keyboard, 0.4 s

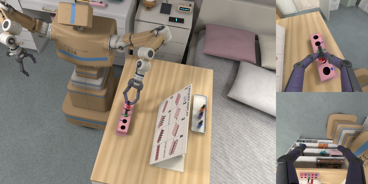R -596 1243 1017, 26 97 -3, 18 -2 98, 89, tips 0 -53 146, 0 52 147. L 14 1288 817, -32 71 -63, -89 0 46, 10, tips 0 13 146, 0 -14 146. Base. Camera 1404, 4 82 57, 100 -5 0

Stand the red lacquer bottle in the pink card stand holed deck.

R> x1 L> a4 f1 w1 x10
